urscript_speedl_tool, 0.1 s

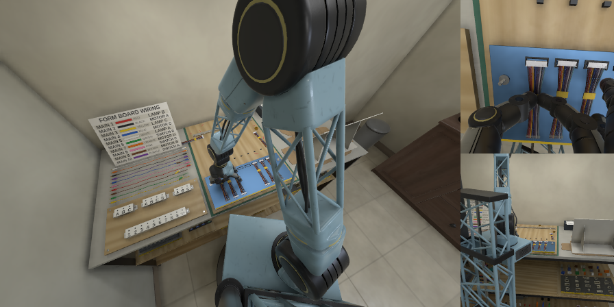R -47 768 378, -2 100 0, 92 2 38, 0, tips 0 -12 176, 30 99 175, 0 8 178, -30 99 175. Base. Head 7 54. Camera 828, 0 81 59, 100 0 0

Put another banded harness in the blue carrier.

speedl(in_tool([-0.002, 0.000, 0.040, -0.05, -0.11, -0.01]), a=5)
rq_move(255)
set_thumb([0.000, 0.000, 0.000])
set_index([0.000, 0.000, 0.000])
set_middle([0.000, 0.000, 0.000])
set_ring([0.000, 0.000, 0.000])
set_base([0.000, 0.000, 0.00])
set_head([0.00, 0.00])
